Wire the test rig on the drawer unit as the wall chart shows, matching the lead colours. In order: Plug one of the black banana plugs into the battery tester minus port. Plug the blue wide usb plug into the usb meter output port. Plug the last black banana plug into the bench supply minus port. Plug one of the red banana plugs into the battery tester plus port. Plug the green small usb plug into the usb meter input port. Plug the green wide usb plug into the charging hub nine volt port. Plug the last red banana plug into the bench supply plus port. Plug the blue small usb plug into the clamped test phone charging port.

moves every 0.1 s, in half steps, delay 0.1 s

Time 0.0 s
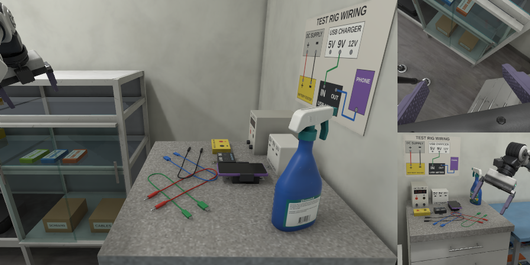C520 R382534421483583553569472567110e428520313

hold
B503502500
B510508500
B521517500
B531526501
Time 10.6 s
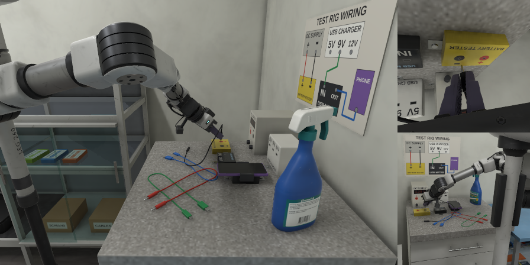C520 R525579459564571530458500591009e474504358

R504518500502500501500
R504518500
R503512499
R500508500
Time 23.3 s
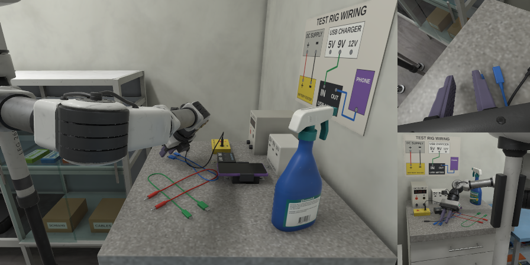C520 R476585441452573548570499571026e468528330

R548470480
R546474479
R531484486
hold
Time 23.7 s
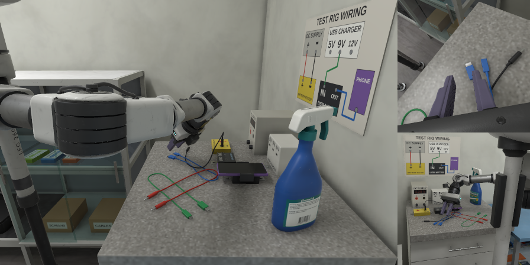C520 R485579437452573548570499571026e468527330

hold
hold
hold
R486524520500490500500
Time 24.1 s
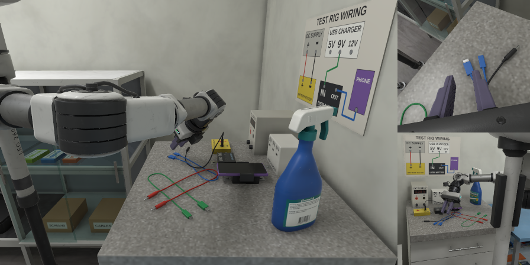C520 R485579437452573548570499571026e468527331

R474546539500480500500
R474556541500478500500
R480550529500482500500e517524541
R486540514e510516525
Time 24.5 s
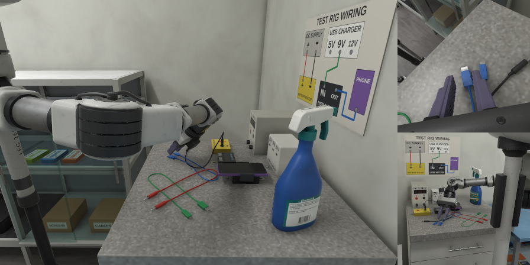C520 R481589444446573541560500580026e472532339

R491532507500496500500
R497520501
hold
R500504500
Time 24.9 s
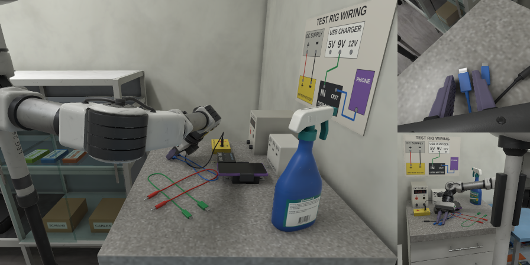C520 R480593444445573541559499581026e472534341

R500504500500500500474
hold
hold
hold
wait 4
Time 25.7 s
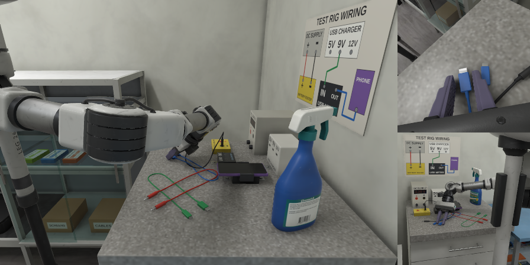C520 R480593444445573541559499581016e472534341

hold
hold
hold
hold
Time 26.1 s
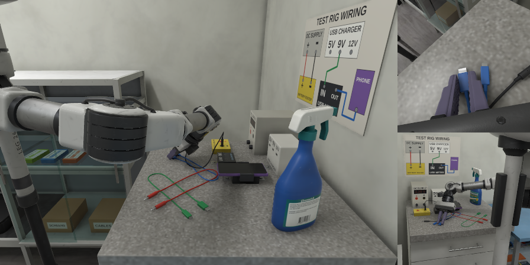C520 R480593444445573541559499581015e472534341

R500478500498500499500
R507452498498500493500
R528444494499496468500
R553454486498490439500
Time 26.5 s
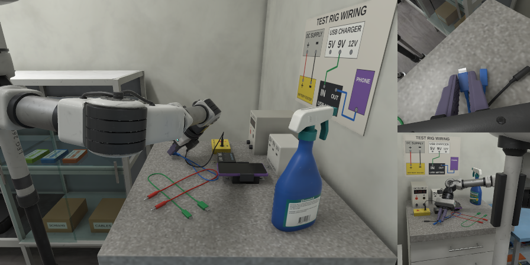C520 R482586444451578540558494581015e472528339

R572466480494486425500
R579476477489484421500e484400492
R585482475484484423500e483406500
R585482475482482425500e482406513
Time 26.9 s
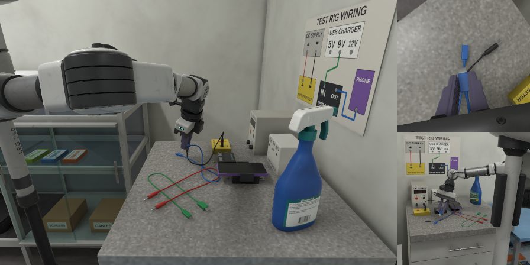C520 R497580440495595531539473588015e469509338

R585480475477482427500e487426518
R585480473470482427500e494460515
R585480473466484427500e504492517
R584484472463484430500e511508521
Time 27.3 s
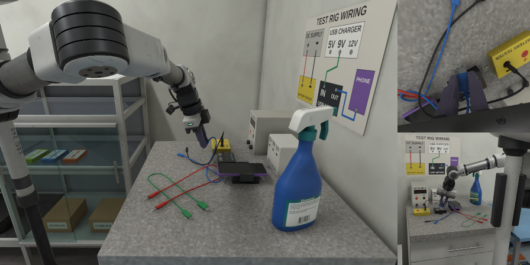C520 R514576434541590515514477596015e468499341

R576498475459488433500e519518533
R564512479461490440500e521516545
R538524489474494462500
R515530495
